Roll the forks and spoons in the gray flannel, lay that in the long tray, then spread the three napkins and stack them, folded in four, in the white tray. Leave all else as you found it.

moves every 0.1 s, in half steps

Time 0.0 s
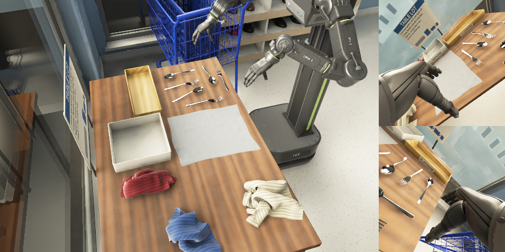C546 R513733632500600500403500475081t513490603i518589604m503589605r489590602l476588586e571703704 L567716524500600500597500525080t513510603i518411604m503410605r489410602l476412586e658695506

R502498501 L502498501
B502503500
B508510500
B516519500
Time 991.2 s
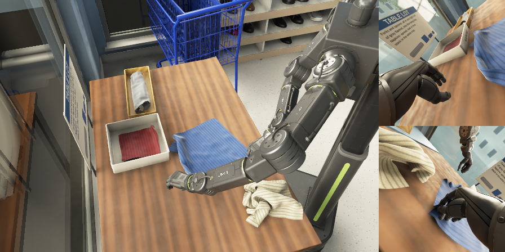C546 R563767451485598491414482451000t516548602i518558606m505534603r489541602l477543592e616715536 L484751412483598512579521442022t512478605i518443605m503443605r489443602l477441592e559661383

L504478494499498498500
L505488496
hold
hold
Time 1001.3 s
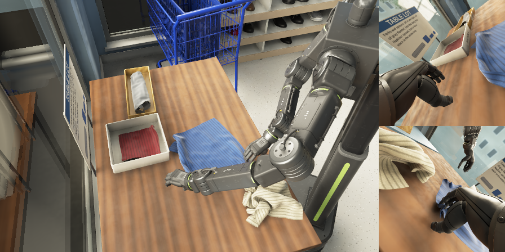C546 R563767450485598491414482451042t512512604i517567605m503566606r490567602l477569592e617715535 L484748412483598512580521443042t512488605i518433605m503433605r489433602l477431592e566665379

R501486502502498499500 L515488505500496500500
R501476502e500500500 L524486507499496498500
R499470503501496497500e503502501 L532482509497494499500
R500466504501496497500e505504502 L536482509499494498500
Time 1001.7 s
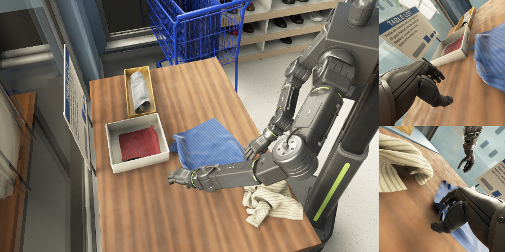C546 R562763450486599492415484450042t512512604i517567605m503566606r490567602l477569592e617715536 L487746413484598511581520445042t512488605i518433605m503433605r489433602l477431592e567661377

R498464505501496497500e503502501 L537480511499492498500
R500462504501496497500e503500501 L537480511499494496500
R498464505501496497500e499498503 L538480509499492496500
R495466509502494499500 L540482508497492497500
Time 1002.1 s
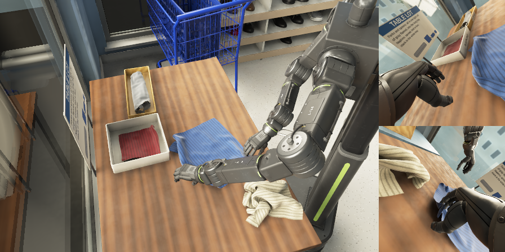C546 R562757451488599492416485448042t512512604i517567605m503567606r490567602l477569592e618715536 L493743415485598509584518449042t512488605i518433605m503433605r489433602l477431592e568655375

R490470517502492499500 L546484512499490496500e504458494
R480472532502488499500 L556484521499488498500e500452496
R474476543501484497500 L566486525501484497500e478432511
R466480555501482497500 L575488531501482497500e472428517
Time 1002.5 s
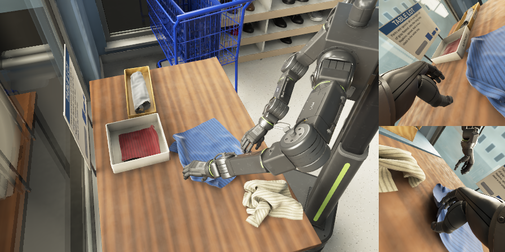C546 R558753456489599493420487442042t512512604i517567605m503567606r490567602l477569592e614714541 L502741416485599506588516456042t512488605i518433605m503433605r489433602l477431592e569647374

R463480558501480497500 L578488534500480496500e468436523
R460484561503478497500 L581490535500478494500
R461482559502478499500 L581490530498478494500
R461482559502478499500 L582490528498478494500
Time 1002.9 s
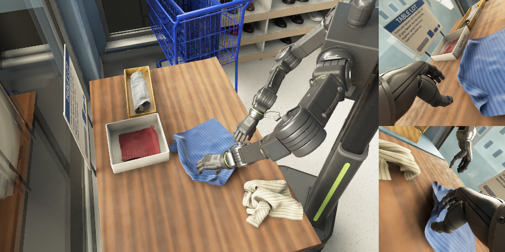C546 R552750466491599492427488432042t512512604i517567605m503566606r490567602l477569592e608708551 L515739422487599505593514467042t512488605i518433605m503433605r489433602l477431592e564637378

R463482558501480497500 L582490528498478494500
R461480559501480497500i500499500 L580490528500478494500
R462480560501480497500 L578492529500478494500
R460482561504480499500 L578492529498478494500
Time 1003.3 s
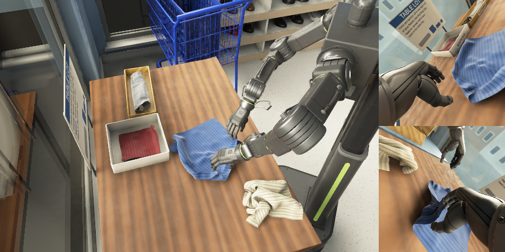C546 R545747476493599492436490424042t512512604i517567605m503567606r490567602l477569592e603701560 L528738427489599503597511479042t512488605i518433605m503433605r489433602l477431592e564635379

R461486559504480499500 L575496531498478494500
R464494555503482497500 L568504531498480494500
R466502555501484497500 L562512531500480496500
R465508553502486499500 L556520534500482496500
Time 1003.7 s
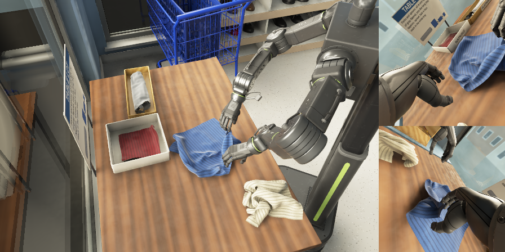C546 R539747485496600493444492417042t512512604i517567605m503567606r490567602l477569592e598693565 L539739432492600501599508491042t512488605i518433605m503433605r489433602l477431592e566642376

R465512553502488499500 L553524535500480496500
R465514553502490499500e486474508 L552526538500482496500
R467514552504490499500 L549528536501480497500
R467514552504490499500 L551528536501482497500
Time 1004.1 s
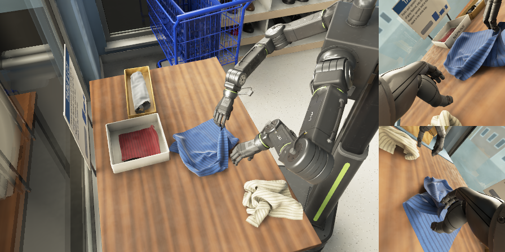C546 R533749494497600495450494414042t512512604i517566605m503567606r490567602l477569592e596689567 L547743437494600500600506502042t512488605i518433605m503433605r489433602l477431592e574659373

R467516552504488499500 L551528536499482498500e567614506
R467516552504488499500 L550528545501482497500e594626514
R467514552502488499500 L549528543500482496500e655644527
R467514552504488499500 L549528536500480496500e690640545
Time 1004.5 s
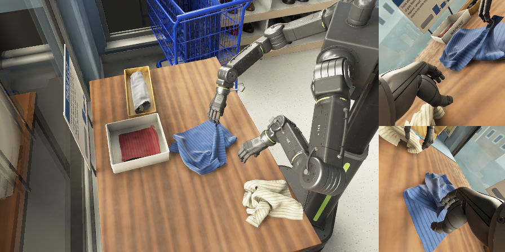C546 R527752502498600496456496410042t512512604i517566605m503567606r490567602l477569592e595688566 L555748445496600500599504512042t512488605i518433605m503433605r489433602l477431592e589680375

R471514546504490499500 L546526525499480496500e687616559
R476510537502492499500 L540520519497484499500e641578558
R485508527 L527514515498490501500e591548545
L514508509500494500500e547524526
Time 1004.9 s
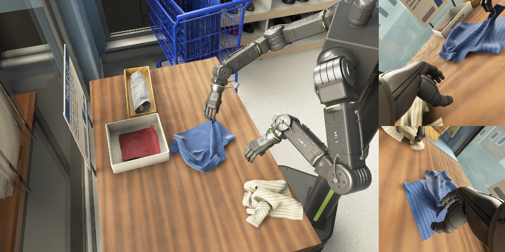C546 R523754509499600497460497409042t512512604i517566605m503567606r490567602l477569592e593688563 L561751447498600499598503521042t512488605i518433605m503433605r489433602l477431592e615696384

R497502508
hold
hold
hold
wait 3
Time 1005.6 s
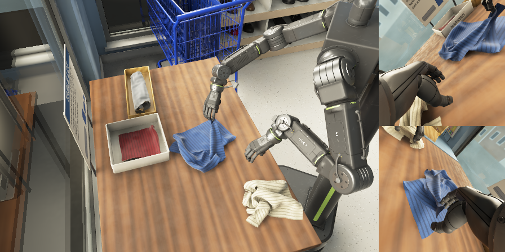C546 R522754509499600497460497409042t512512604i517566605m503567606r490567602l477569592e593688563 L561752448498600499598502522042t512488605i518433605m503433605r489433602l477431592e618697385

R501498504
hold
hold
hold
R509496494 L499496496500502500500e503496497
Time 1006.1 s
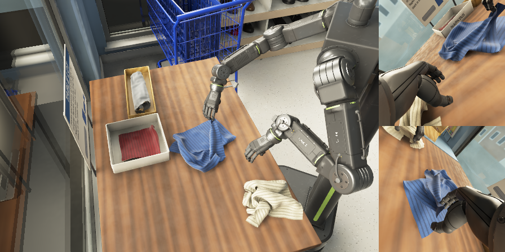C546 R522754509499600497460497409042t512512604i517566605m503567606r490567602l477569592e593688563 L561752448498600500598502522042t512488605i518433605m503433605r489433602l477431592e618697385

R514492486500502500500 L494494490500506500500e506492493
R522488474499504503500 L486490480499508503500e510484487
R529484465499508503500 L478488472499512503500e513478484
R535480458496508501500 L472486468499514503500e510474481
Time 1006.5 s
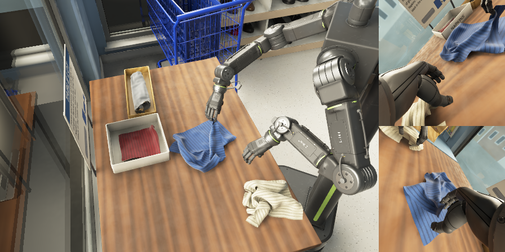C546 R525753505498600497457496410042t512512604i517566605m503567606r490567602l477569592e594688565 L558750444497600499599503517042t512488605i518433605m503433605r489433602l477431592e619695383

R537480457496508501500 L471484466501516502500e499466475
R536480456496508501500 L471484464499514503500e485460467
R536480456496510501500 L471484464499514503500
R538480455496510501500 L469484465499514503500
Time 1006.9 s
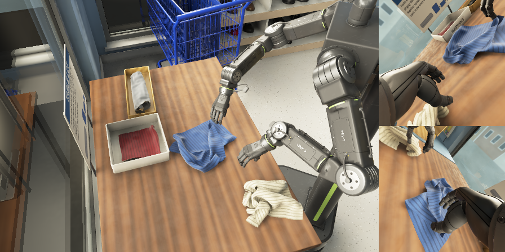C546 R531749497497600495452494412042t512512604i517566605m503567606r490567602l477569592e595687568 L553748438496600500600504508042t512488605i518433605m503433605r489433602l477431592e617689378

R538480455496510501500 L471484464499516503500
R538480455496510501500 L471484464501516502500
R538480455496510501500 L471484464501516502500
R538482455496510501500 L470484467501514502500
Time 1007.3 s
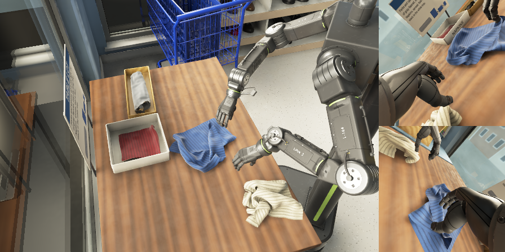C546 R537746490496600494447492415042t512512604i517566605m503567606r490567602l477569592e596689568 L547746432496600501600504499042t512488605i518433605m503433605r489433602l477431592e613680372

R538486455496510501500 L472484468499514503500
R539494457498512501500 L477486468499512503500
R539504457498514501500 L481488469499510503500
R541512458498516501500 L484490470499508503500e505476491
